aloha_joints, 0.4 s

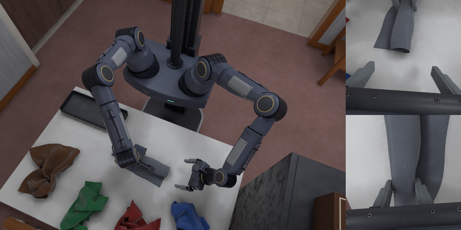R joints -14 74 18 60 -27 75 -46, 502 41 838, -32 2 -95, 94 -7 -32, 41. L joints 47 54 34 84 -5 57 -110, 500 244 856, 0 -71 -71, -100 0 0, 110. Torso joints 529. Base. Camera 798 261 1940, -45 -13 -88, -36 93 5
[0.814, 0.948, 0.594, 1.461, -0.085, 1.003, -1.916, 1.00, -0.243, 1.284, 0.309, 1.051, -0.468, 1.309, -0.804, 0.37, 0.529, 0.000, 0.000, 0.000]

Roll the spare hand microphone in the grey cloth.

[0.814, 0.949, 0.594, 1.460, -0.085, 1.004, -1.916, 1.00, -0.225, 1.429, 0.338, 0.780, -0.387, 1.586, -0.895, 0.29, 0.529, 0.000, 0.000, 0.000]
